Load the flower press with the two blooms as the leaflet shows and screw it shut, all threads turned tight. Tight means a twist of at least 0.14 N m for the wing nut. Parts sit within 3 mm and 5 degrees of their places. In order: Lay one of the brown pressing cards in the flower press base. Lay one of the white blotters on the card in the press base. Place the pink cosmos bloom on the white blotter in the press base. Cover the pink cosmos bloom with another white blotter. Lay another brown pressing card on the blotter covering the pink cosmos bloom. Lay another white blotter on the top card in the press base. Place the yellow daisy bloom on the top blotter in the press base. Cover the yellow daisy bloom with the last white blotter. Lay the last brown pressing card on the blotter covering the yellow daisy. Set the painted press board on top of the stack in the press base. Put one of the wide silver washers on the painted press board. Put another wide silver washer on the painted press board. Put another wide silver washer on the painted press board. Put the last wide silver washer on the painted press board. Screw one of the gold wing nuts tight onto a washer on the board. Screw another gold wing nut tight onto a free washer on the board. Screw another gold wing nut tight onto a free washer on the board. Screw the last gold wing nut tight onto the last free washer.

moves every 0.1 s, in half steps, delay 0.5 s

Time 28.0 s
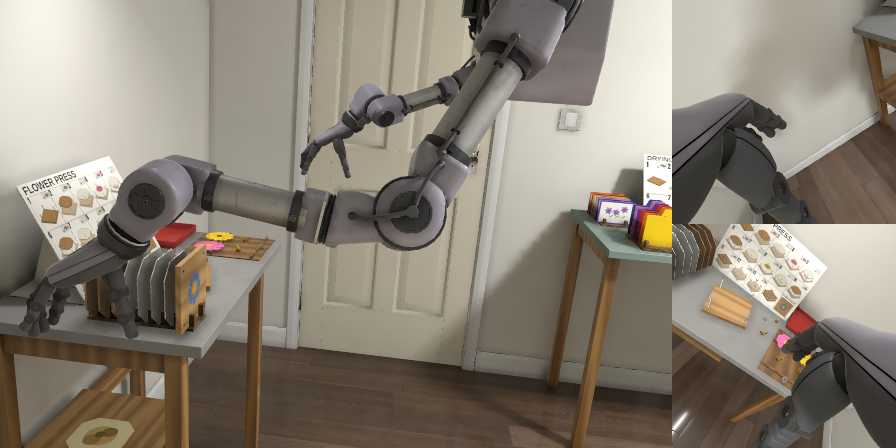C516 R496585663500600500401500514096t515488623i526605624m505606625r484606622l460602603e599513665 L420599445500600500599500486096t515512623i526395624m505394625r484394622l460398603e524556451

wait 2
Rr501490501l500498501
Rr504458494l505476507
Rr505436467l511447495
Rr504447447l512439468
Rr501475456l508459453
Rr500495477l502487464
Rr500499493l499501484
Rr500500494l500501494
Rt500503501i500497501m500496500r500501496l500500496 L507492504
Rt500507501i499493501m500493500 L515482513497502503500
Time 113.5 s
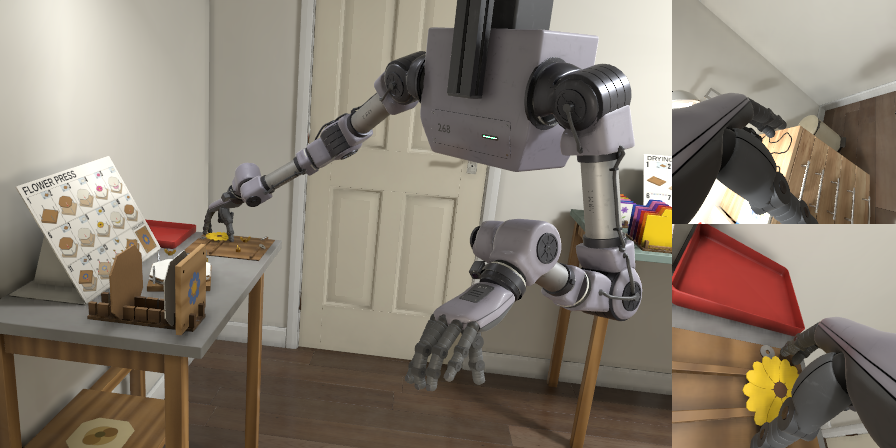C516 R416649715499600500421499561090t515495624i525600626m505599625r489540566l473538559e505564674 L543610444491596472584522549096t515512623i526395624m505394625r484394622l460398603e627602514

hold
Rt500504501i500501500
Rt501510501i500500501m500497500r500500498l500500499
Rt501512501m500496500r500500497l500500497
Rt501509500i500496500
Rm500495500r500500497
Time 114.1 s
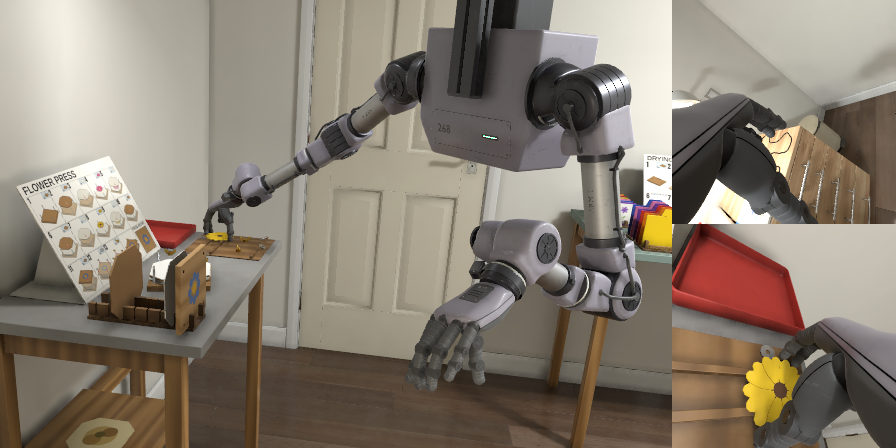C516 R416649715499600500421499561081t515499624i525594626m505595625r489540566l473538559e505564674 L543610444491596472584522549096t515512623i526395624m505394625r484394622l460398603e627602514

Rt500507500r500500497l500500498
Rt500507501l500500498
Ri500497501r500500497l500500498
Rl500501498
R500496500
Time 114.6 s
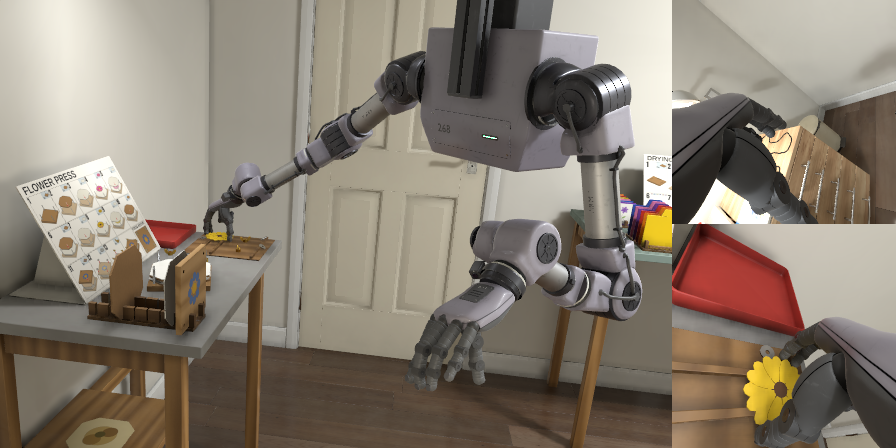C516 R416649715499600501421499561079t515501624i525595626m505596625r489540563l473538557e505564674 L543610444491596472584522549096t515512623i526395624m505394625r484394622l460398603e627602514

R501490498r500501498l500501498
R498478485
R495468465502498501500
R493468438500494500500
R491474412500490500500
R490480393498488499500
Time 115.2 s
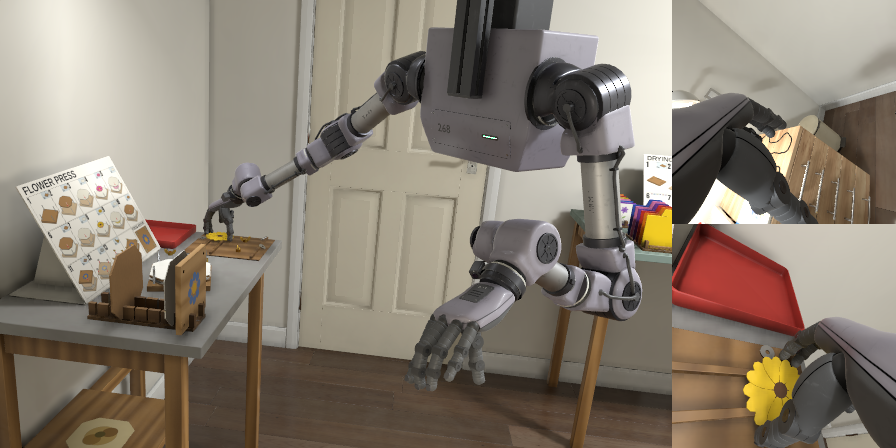C516 R416649715499600500421499561079t515501625i525594626m505595625r489540559l473539554e506564675 L543610444491596472584522549096t515512623i526395624m505394625r484394622l460398603e627602514

R489482385498488499500
R487480378498488499500
R485478369498486499500
R485480367499486498500
R486480365499486498500
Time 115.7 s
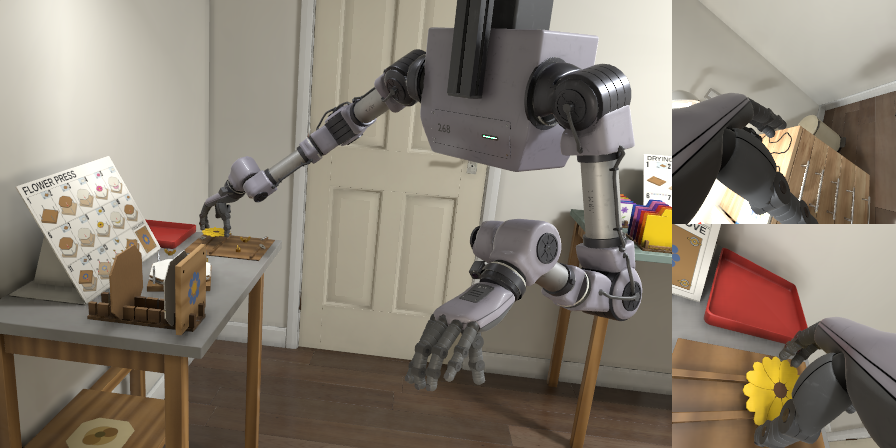C516 R415643706499600501419498559079t515501625i525594626m505595625r488541558l472539552e508555682 L543610445491596472584522549096t515512623i526395624m505394625r484394622l460398603e627602514

R486480365500486500500
R486480371500486500500
R488484380499488498500
R488488389499490498500
R490506404500490500500
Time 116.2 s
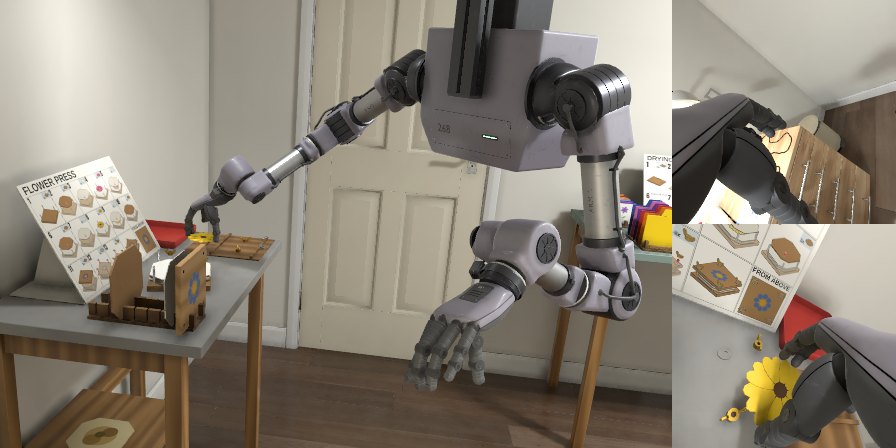C516 R412637671499600501413499549079t515501625i525594626m505595625r488541558l472539552e507557680 L543610444491596472584522549096t515512623i526395624m505394625r484394622l460398603e626602514

R492522419500492500500
R498532449500494500500
R497532481
R498522499
hold
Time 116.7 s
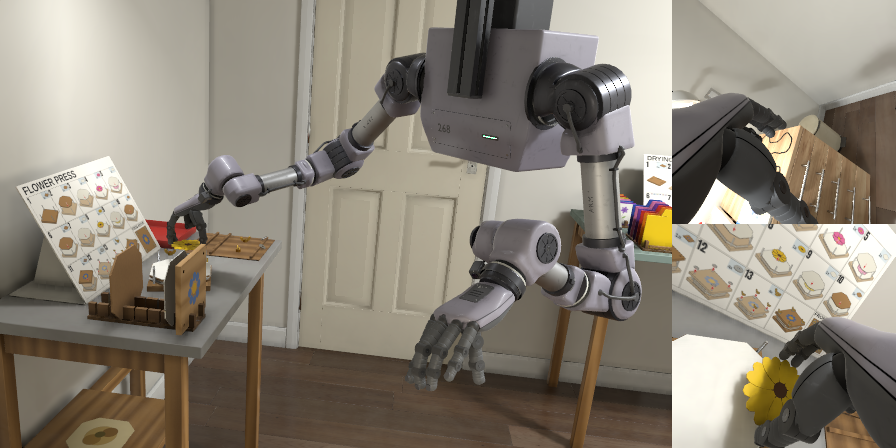C516 R409632639500600500408500539079t515501625i525594626m505595625r488541558l472539552e507577663 L543610444491595472584522549096t515512623i526395624m505394625r484394622l460398603e626602514

R500500500
hold
R502502501
R501510498
R501520498500498500500
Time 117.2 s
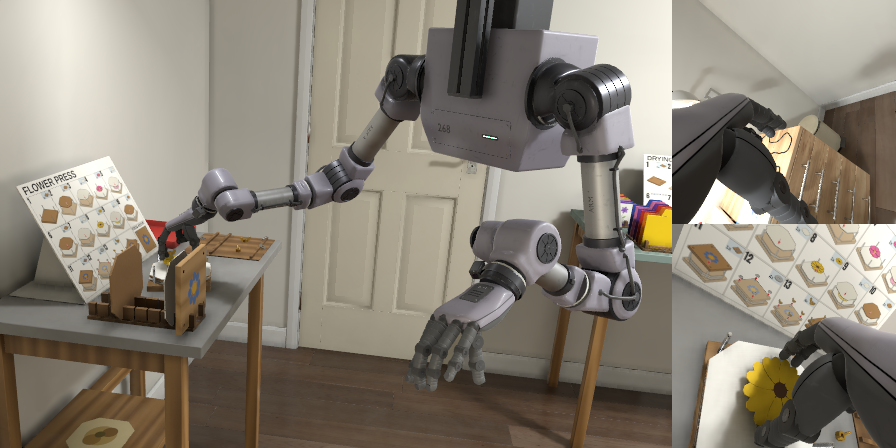C516 R407639627500600501406500534079t515501625i525594626m505595625r488541558l472539552e507588649 L543610444491596472584522549096t515512623i526395624m505394625r484394622l460398603e626602514

R501520498
R500518500
R500508500
Rt500505500m500497500r500501500
Rt500502500i500499500m500499500
Rt500499500i500501500m500501500r500499500
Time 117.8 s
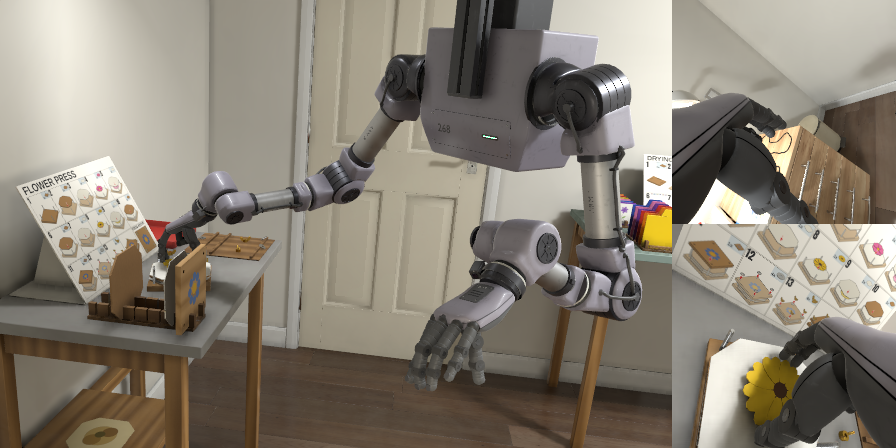C516 R407641627500600501406500534079t515501625i525594626m505595625r488541558l472539552e508588648 L543610444491596472584522549096t515512623i526395624m505394625r484394622l460398603e627602514

Rt500497500m500502500r500499500
Rt500497500i500502500m500503500
R500502500t500498500i500502500
Rt500497500i500503500m500504500
Ri500501500m500504500
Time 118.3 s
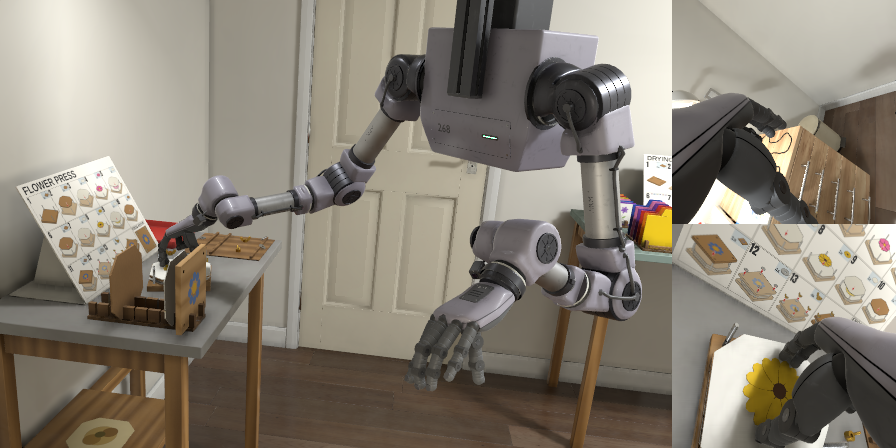C516 R407643627500600501406500534076t515503625i525593626m505594625r488542558l472539552e508589647 L543610444491596472584522549096t515512623i526395624m505394625r484394622l460398603e627602514

Rt500497500m500504500
Rm500503500
hold
Rm500502501
Rt501500500
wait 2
R500488500t500503500i500498500m500497500r500499509l500498507
R499474502498502499500t500504500i500497500m500493500
R497466503498506499500t500504500m500491500
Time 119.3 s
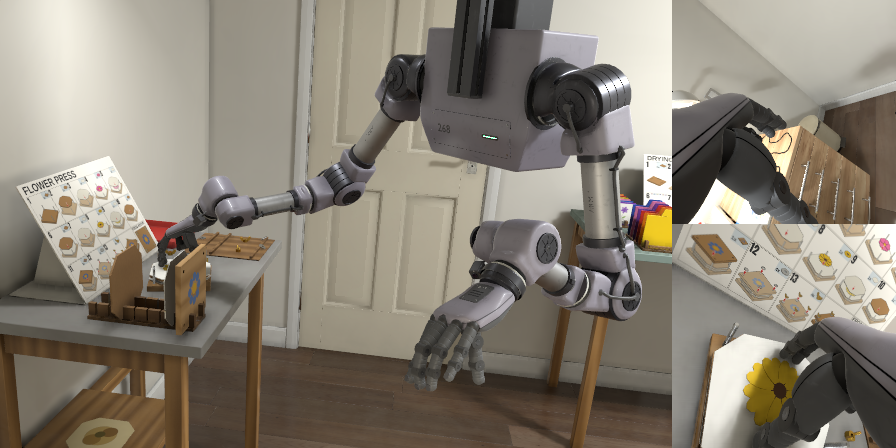C516 R407643627500600501406500534088t515496625i525597626m505601625r488541558l472539552e508589647 L543610444491596472584522549096t515512623i526395624m505394625r484394622l460398603e627602514

R498472506500510500500t500504500i500497500m500496500
R499488504500508500500t499500500i500501500m500501500
R499506502t500505500i500499500m500499500r500500499
R500510500t500501500i500501500
Rt500499500i500502500m500500499
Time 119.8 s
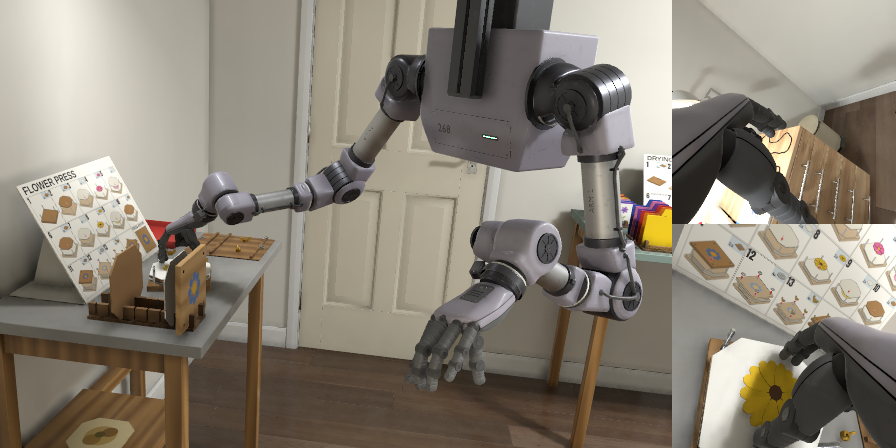C516 R407640627500600500406500535081t515499625i525594626m505597626r489540565l473537558e508588648 L543610444491596472584522549096t515512623i526395624m505394625r484394622l460398603e627602514

Rt500504500i500498500m500498500
Rt500499500i500500499m500499500r500500501
R500502500i500497499m500498500
R498510499t500501500i500501500m500498500
R498520499501502498500t500499500i500498500m500499500
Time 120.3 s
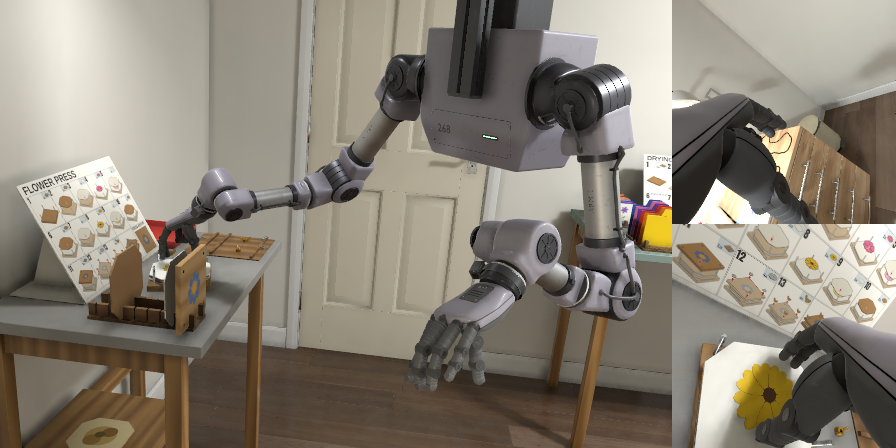C516 R407638628500600500408500539075t515503625i525594626m505593626r489540566l473537559e507588649 L543610444491596472584522549096t515512623i526395624m505394625r484394622l460398603e627602514

R498522499
R500518500
R499512502
hold
Rm500501500
Ri500498500m500501500
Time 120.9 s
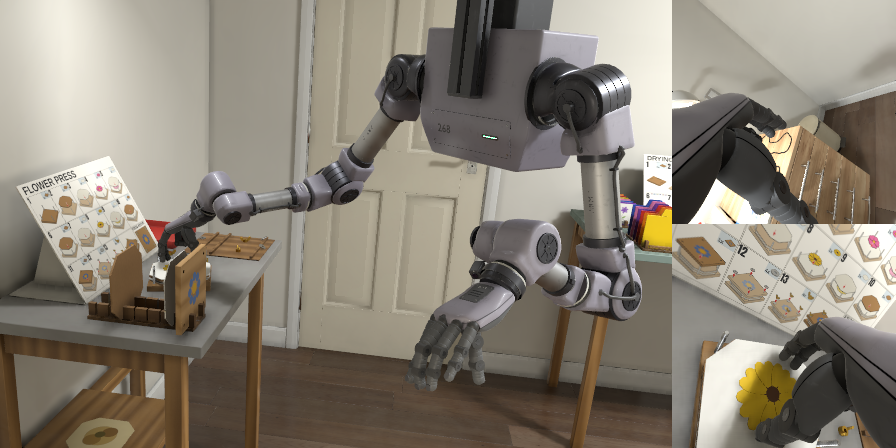C516 R407641628501600500408501539073t515503625i525592625m505591625r489540566l473537559e507588647 L543610444491596472584522549096t515512623i526395624m505394625r484394622l460398603e627602514

Rt500504500i499494500m500499500
Rm500499500
Ri500499500
Rt500504500
Rt500504500
Rt500504500
Rt500504500
Rt500505500
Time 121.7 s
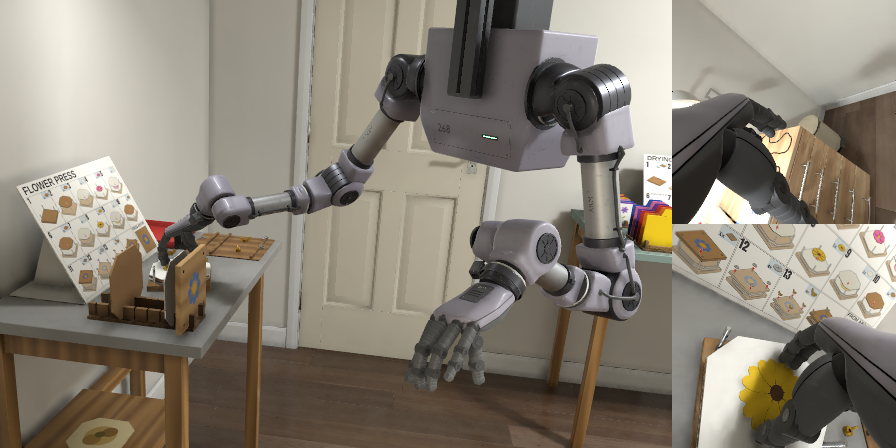C516 R407643628501600500408501539071t515503625i524587625m505591625r489540566l473537559e507589646 L543610444491596472584522549096t515512623i526395624m505394625r484394622l460398603e627602514

hold
Rt500501500i500499500
Rt500505500i500496500m500497500r500500499
Rt500508500i500495500m500496500r500500497l500500498
hold
Rr500500497l500500497
Rr500500497
R502504501500500500500r500500497l500500498
Rr500500497l500500498
hold
R502502501r500501498l500501498
hold
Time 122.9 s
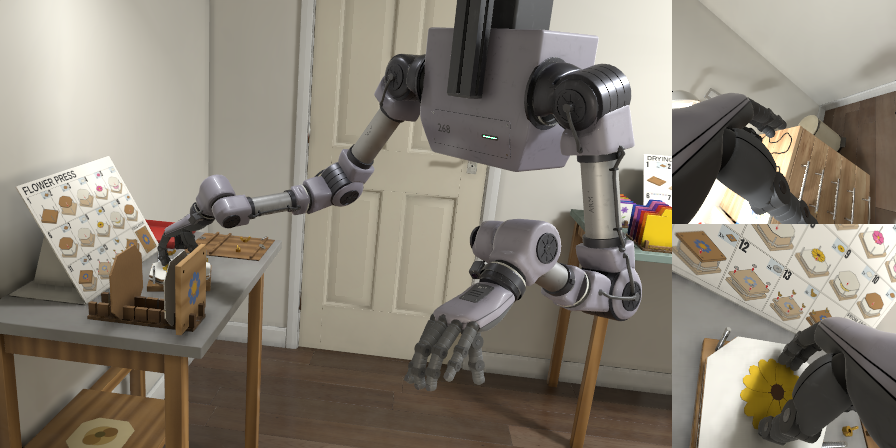C516 R407643628500600500408500539065t514508624i524586625m505589625r489540563l473537557e507589646 L543610444491596472584522549096t515512623i526395624m505394625r484394622l460398603e627602514

R502500501
Rt501506500r500501498l500501499
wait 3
R500498500
R500492500
R500480500
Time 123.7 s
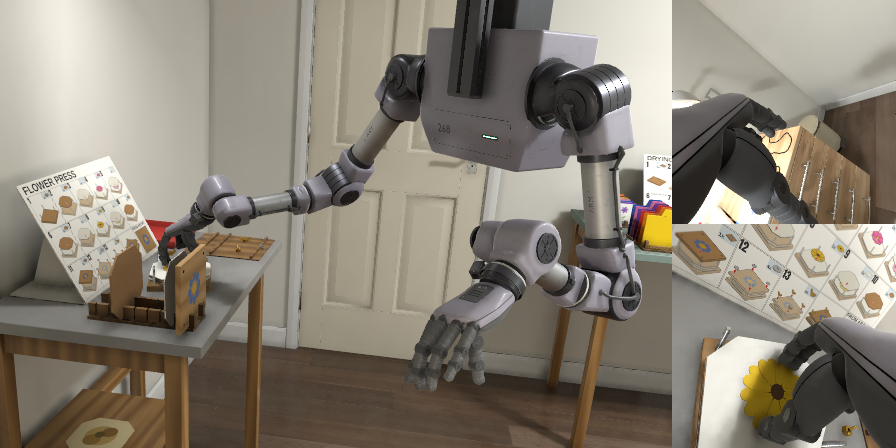C516 R407642628500600500408500539065t514508624i524587625m505590625r488541558l473539553e507589646 L543610444491596472584522549096t515512623i526395624m505394625r484394622l460398603e627602514

R500472500
R501474498
R501482496500498500500
R501498496
R500512500
R500514500
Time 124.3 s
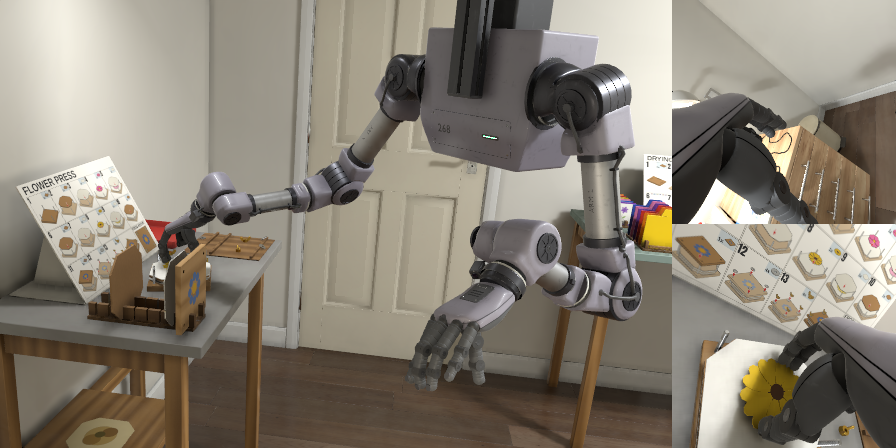C516 R407640628500600500408500540065t515508624i524587625m505590625r488542557l473539553e507589647 L543610444491596472584522549096t515512623i526395624m505394625r484394622l460398603e627602514

hold
hold
hold
R502508499
R502516499500502500500
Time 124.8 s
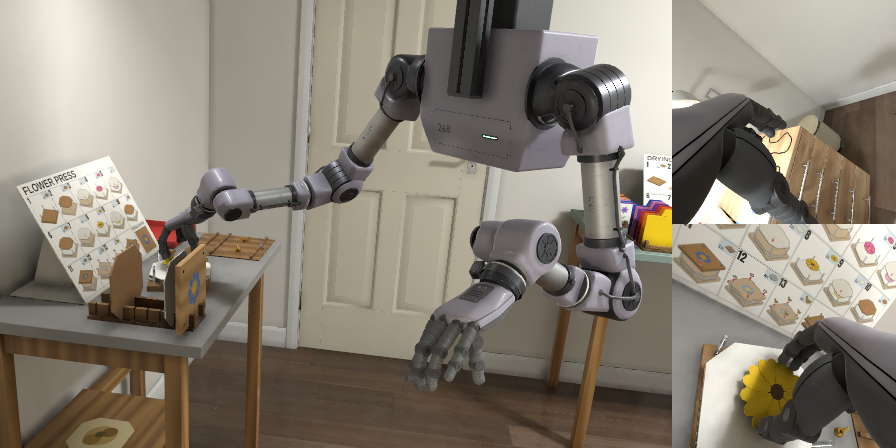C516 R407639627500600500408500539065t515508624i524587625m505590625r488542557l473539553e507588648 L543610444491596472584522549096t515512623i526395624m505394625r484394622l460398603e627602514

R502520499
R500514500
R500508500
Rl500501499
Rt500503500i500499500m500498500r500500502l500500501
Rt500499500i500502500m500501500r500499505l500499504
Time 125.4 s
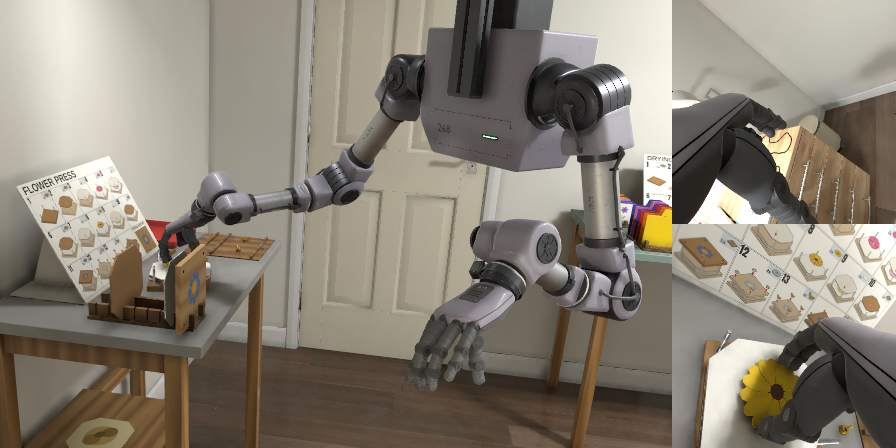C516 R407640627500600500408500539065t515508624i524587625m505590625r488542557l473539553e507589647 L543610444491596472584522549096t515512623i526395624m505394625r484394622l460398603e627602514

Rt500495500i500504500r500499505l501498506
Rt500494500r500499506l500498506
Rm500501500r500499505
Rt500498500l500500502
hold
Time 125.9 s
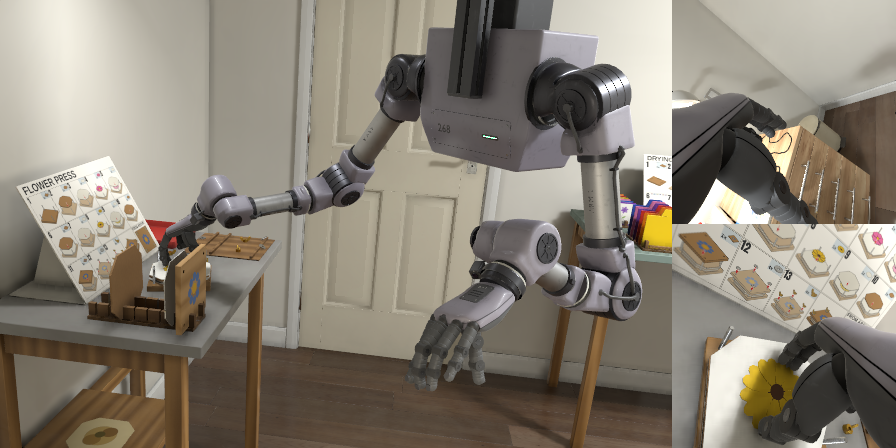C516 R407642627500600500408500539065t515508624i524587625m505590625r488542558l472539553e508589646 L543610444491596472584522549096t515512623i526395624m505394625r484394622l460398603e627602514

hold
R502476486t500503500i500495500m500496500
R504450470499496498500t500507500i499492500m500493500
R510436443499492498500t500510500i499489500m500490500
R514438421499490496500t500511500i499489500m500489500
R520438398498488493500t500511500i499489500m500489500
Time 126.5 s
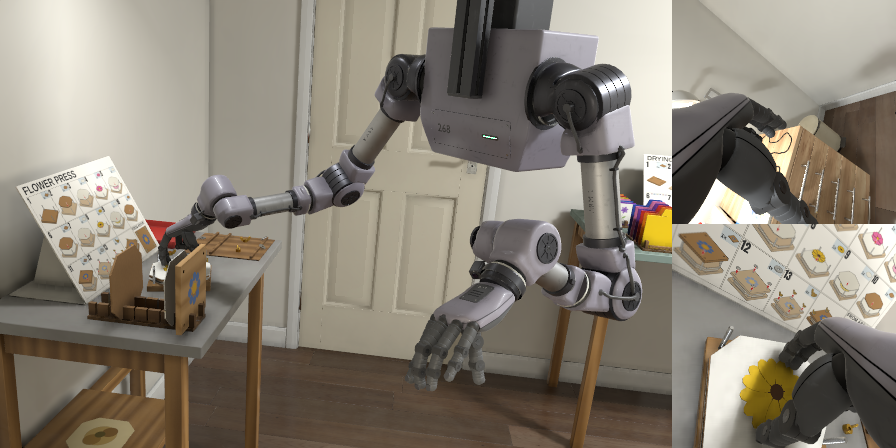C516 R407642627500600500408500539073t515502624i524590625m505591625r489540566l473537560e508589646 L543610444491596472584522549096t515512623i526395624m505394625r484394622l460398603e627602514

R521438388498486493500t500510500i499489500m500489500
R523432380498484493500t500510500i499489500m500489500
R523432380498484493500t500510500i499489500m500488500
R523434382498484493500t500510500i499490500m500489500
R521440388498486493500t500511500i500495500m500495500
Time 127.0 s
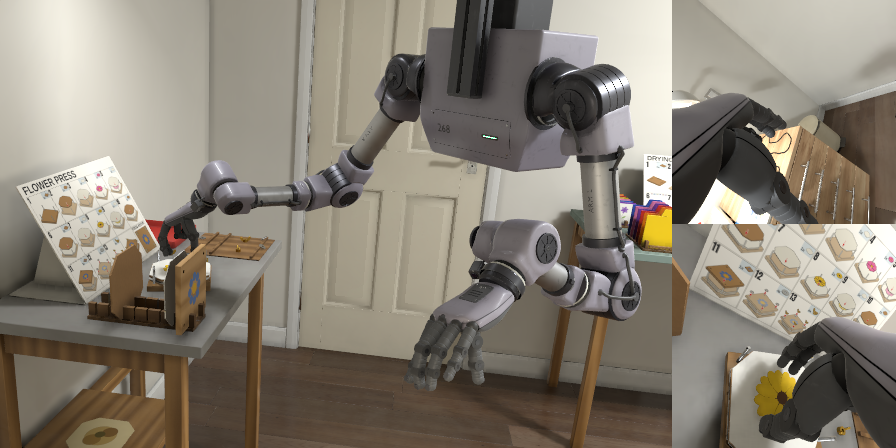C516 R410631616502600500406502535054t515512624i523579625m505581625r489540566l473537560e506590643 L543610445491596472584522549096t515512623i526395624m505394625r484394622l460398603e626602514

R518458397498486493500t500504500i500497500m500496500
R515480417500488494500t500504500
R510506449t501503499i500497500m500497499l500500499
R506520473499498498500t501507498i500496499m500496498r500500497l500500498
R504520493t500501500i500499500m500499500r500501500l500501500
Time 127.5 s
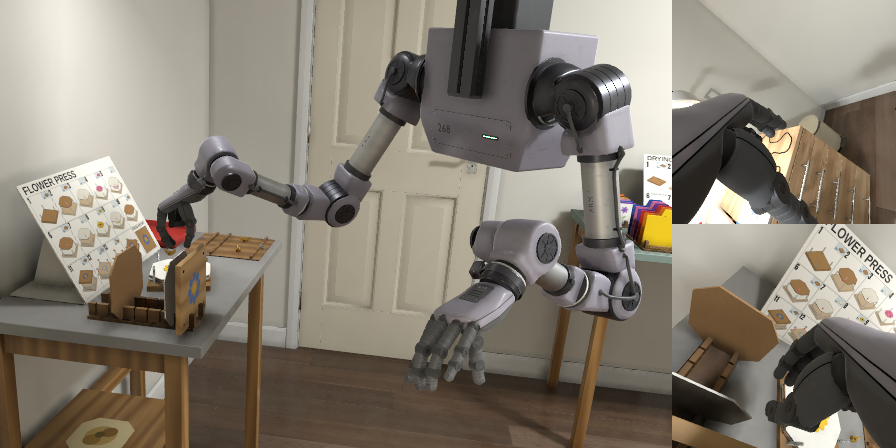C516 R416614587507600499403507522022t515526625i522563625m505563626r489540566l473537560e504595616 L543610444491596472584522549096t515512623i526395624m505394625r484394622l460398603e626602514

Ri500501500m500501500r500500501l500500501
Rm500502501r500500502l500500501
hold
R500502500
R500512500500498500500
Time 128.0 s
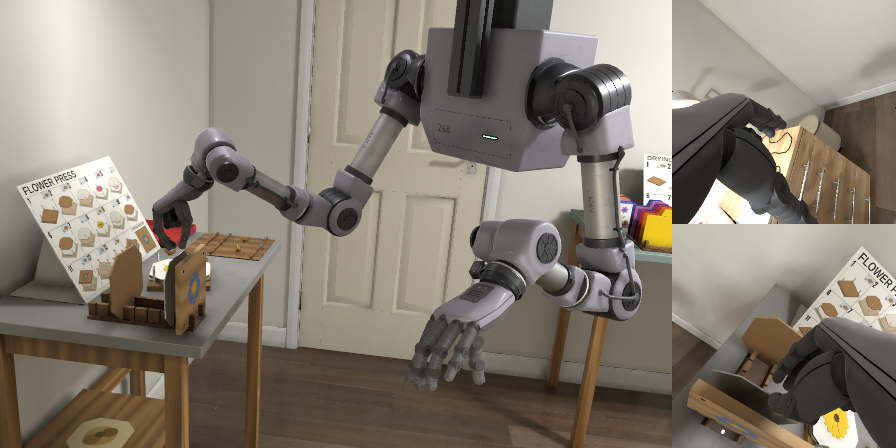C516 R419610568512599498402512515009t515535624i521558625m505558625r489540566l473537559e504595596 L543610444491596472584522549096t515512623i526395624m505394625r484394622l460398603e626602514

R500522500
R499526502
R498524499
R498516499
hold
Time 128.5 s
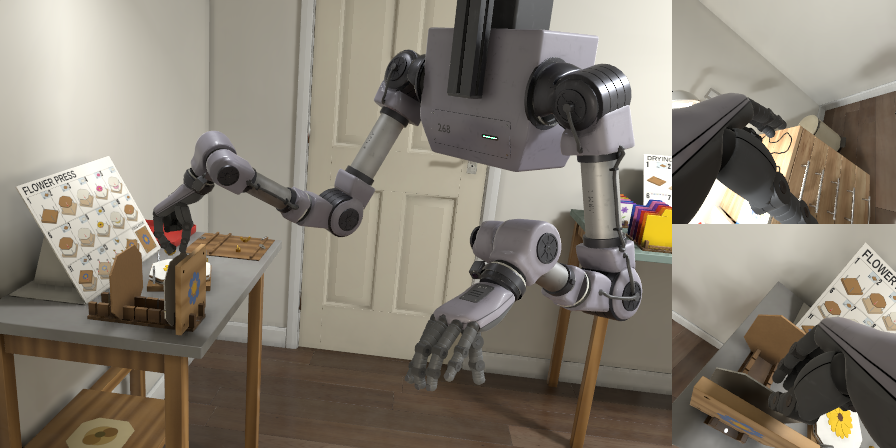C516 R420611568512599498402512514011t515534625i522559625m505559625r489540566l473538560e505595597 L543610444491596472584522549096t515512623i526395624m505394625r484394622l460398603e627602514

hold
Rt500503500i500499500m500498500
Rt500506500i500495500m500495500
hold
Rt500506500i500495500m500495500
